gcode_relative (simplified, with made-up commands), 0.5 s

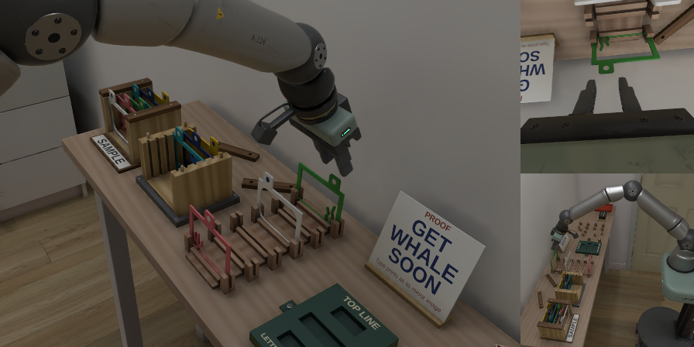R 777 -1 140, 43 0 -90, 0 100 0, 33. Camera 253 -511 612, 49 66 -57, 82 -58 2

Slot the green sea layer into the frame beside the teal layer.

G91 G1 X0.8 Y-0.3 Z-19.5 A0.0 B0.0 C0.2 S32.5
